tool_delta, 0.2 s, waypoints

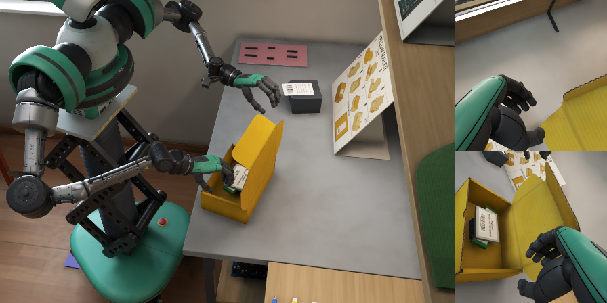R -38 1038 938, 33 94 -8, 80 -24 56, 36, tips 15 21 124, 21 72 125, 4 72 125, -13 73 122, -28 75 109. L 119 960 1195, 55 65 -52, -64 73 23, 36, tips 15 -21 124, 21 -73 125, 4 -72 125, -12 -73 122, -28 -75 109. Base. Camera 2000, -1 70 72, 100 1 0

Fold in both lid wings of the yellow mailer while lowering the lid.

R476500467506516539501t500500500i500501500r500500500l500500500 L494488503473502490501t500500500i500500500m500500500r499500500l500500500 B500500500
